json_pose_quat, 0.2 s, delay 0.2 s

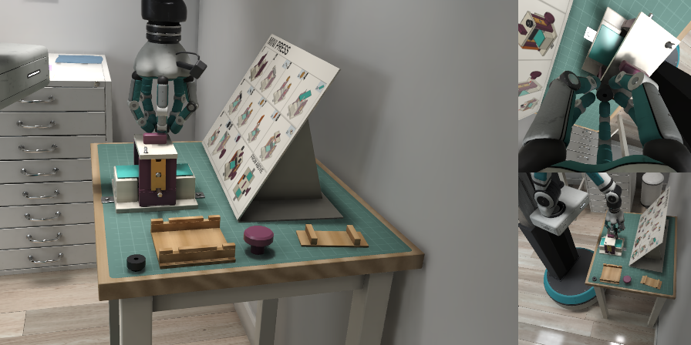R 406 112 125, 0 0 -100, -99 13 0, 31, tips 0 -23 147, 22 -7 147, 14 19 147, -14 19 146, -22 -7 147. Base. Camera 593 -854 411, -1 94 -35, 100 3 7
{"arm": {"position": [0.406, 0.112, 0.125], "rotation": [0.001, 0.660, -0.751, -0.001], "gripper": 0.031, "thumb": [0.000, -0.023, 0.147], "index": [0.022, -0.007, 0.147], "middle": [0.014, 0.019, 0.147], "ring": [-0.014, 0.019, 0.146], "little": [-0.022, -0.007, 0.147]}, "base": [0.000, 0.000, 0.000]}

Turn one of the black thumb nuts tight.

{"arm": {"position": [0.405, 0.112, 0.124], "rotation": [0.001, 0.744, -0.668, -0.001]}}
